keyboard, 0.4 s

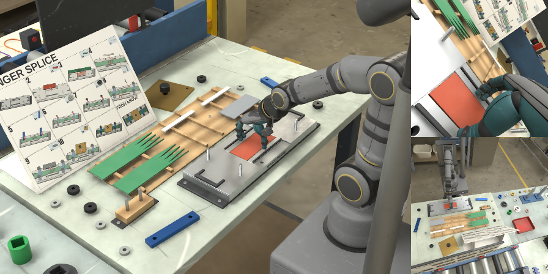R 104 915 1262, 9 99 11, -77 0 64, 58, tips 13 4 105, 20 75 106, 6 75 105. Base. Camera 953, -1 58 81, 100 2 0

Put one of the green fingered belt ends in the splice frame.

> r3 z5 thumb 0 -2 0 index 0 1 0 middle 0 1 0
